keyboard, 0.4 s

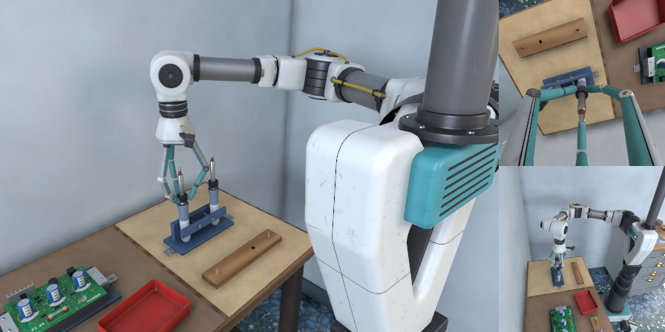R -159 423 704, 0 100 0, -100 0 -2, 23, tips 0 -18 199, 15 9 200, -16 9 199. Base. Camera 564, 0 44 90, 100 -1 0

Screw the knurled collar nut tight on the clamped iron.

> e47 x17 thumb 0 6 -1 index -8 -4 -3 middle 8 -4 -3
